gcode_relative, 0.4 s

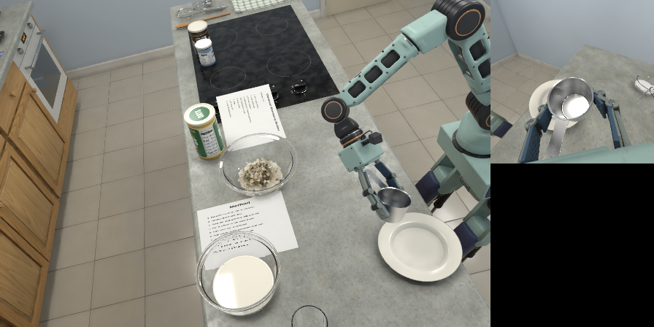R 431 238 153, -26 78 -57, 80 51 33, 78. Camera 767 796 1037, 0 -68 -73, -97 18 -16

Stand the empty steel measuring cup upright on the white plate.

G91 G1 X-49.9 Y44.5 Z-55.0 A-11.6 B12.9 C-1.7 S68.9
